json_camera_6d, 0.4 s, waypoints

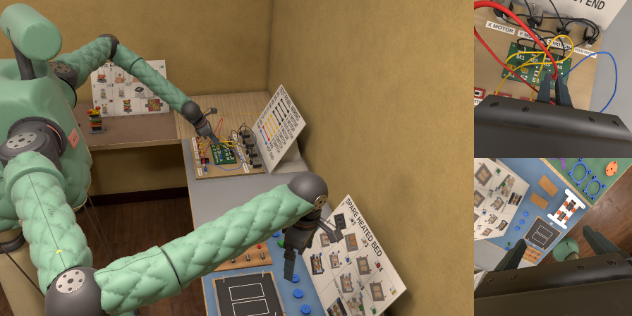R 150 246 1083, -2 82 56, -49 49 -72, 110. L -99 -81 2123, 53 63 57, 21 55 -81, 11. Base. Camera 1246, 2 -83 -56
{"right": {"position": [0.150, 0.246, 1.083], "rotation": [0.872, 0.288, -0.396, -0.490, 0.486, -0.724], "gripper": 0.110}, "left": {"position": [-0.099, -0.081, 2.123], "rotation": [0.822, -0.547, -0.160, 0.211, 0.553, -0.806], "gripper": 0.011}, "base": [0.000, 0.000, 0.000]}

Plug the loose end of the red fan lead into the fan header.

{"right": {"position": [0.152, 0.247, 1.084], "rotation": [0.878, 0.282, -0.385, -0.477, 0.489, -0.730], "gripper": 0.110}, "left": {"position": [-0.105, -0.044, 2.156], "rotation": [0.810, -0.553, -0.195, 0.183, 0.555, -0.812], "gripper": 0.000}, "base": [0.000, 0.000, 0.000]}
